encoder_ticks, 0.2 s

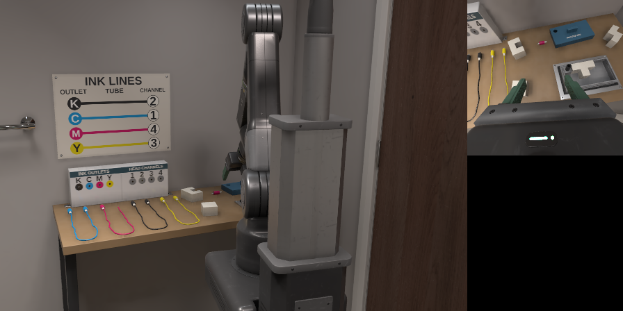R joints 11 29 105 77 9 94, 555 -74 137, 70 3 -72, 4 -100 0, 79. Torso joints 470. Base. Camera -938 379 569, 93 -28 -23, -28 -96 2
2172,2383,3239,2920,2155,3118,79,470,0,0,2048

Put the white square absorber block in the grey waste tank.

2071,2374,3278,2847,2047,3280,79,471,0,0,2048
